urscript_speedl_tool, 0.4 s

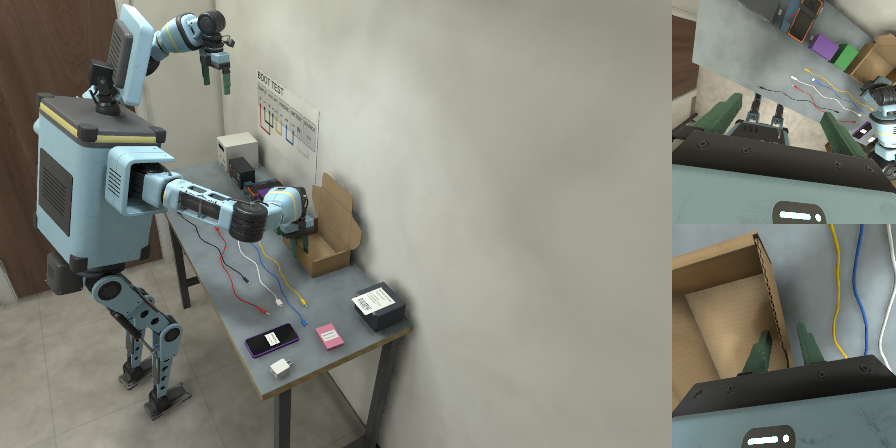R -53 1010 1256, 14 96 -23, -85 0 -52, 36. L -380 540 1572, 0 100 0, 73 0 -68, 110. Base. Camera 1907, 4 57 82, 100 -7 0

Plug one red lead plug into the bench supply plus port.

speedl(in_tool([0.034, 0.000, -0.125, 0.00, 0.00, 0.00]), a=5) # right
rq_move(170) # right
speedl(in_tool([0.000, 0.000, 0.000, 0.00, 0.00, 0.00]), a=5) # left
rq_move(0) # left
set_base([0.000, 0.000, 0.000])
